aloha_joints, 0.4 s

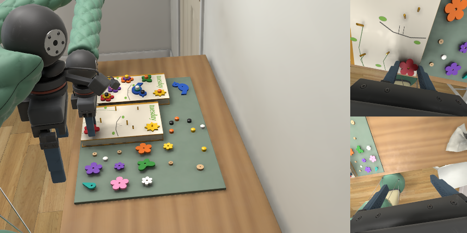R joints 148 79 -111 120 -61 115 -134, 494 -474 343, 0 0 -100, 0 -100 0, 110. L joints 111 31 -104 130 102 -76 93, 518 -4 60, 0 0 -100, -6 -100 0, 47. Torso joints 447. Camera 595 -1037 775, 14 82 -56, 98 -18 -1
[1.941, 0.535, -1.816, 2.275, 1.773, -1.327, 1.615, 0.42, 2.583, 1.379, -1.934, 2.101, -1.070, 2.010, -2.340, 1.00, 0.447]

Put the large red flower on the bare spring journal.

[1.927, 0.533, -1.827, 2.276, 1.751, -1.319, 1.621, 0.32, 2.583, 1.379, -1.934, 2.101, -1.070, 2.010, -2.340, 1.00, 0.447]
